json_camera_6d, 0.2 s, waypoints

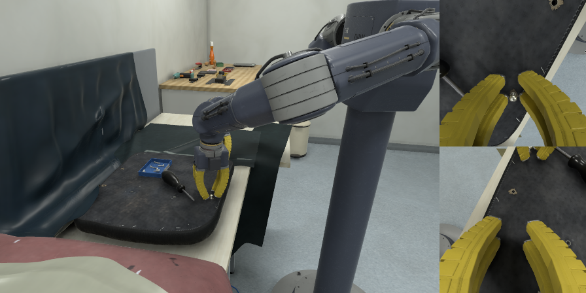R -8 57 1061, 1 89 -46, -100 -2 -5, 31. L -28 143 893, -3 90 44, 96 -9 25, 15. Camera 563, 1 -92 -39
{"right": {"position": [-0.008, 0.057, 1.061], "rotation": [0.053, -0.458, -0.887, -0.999, -0.016, -0.051], "gripper": 0.031}, "left": {"position": [-0.028, 0.143, 0.893], "rotation": [-0.263, -0.427, 0.865, 0.964, -0.090, 0.249], "gripper": 0.015}}

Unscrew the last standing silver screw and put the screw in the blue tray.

{"right": {"position": [-0.007, 0.063, 1.063], "rotation": [0.044, -0.456, -0.889, -0.999, -0.008, -0.045], "gripper": 0.030}, "left": {"position": [-0.021, 0.143, 0.893], "rotation": [0.254, -0.423, 0.870, 0.967, 0.105, -0.231], "gripper": 0.014}}
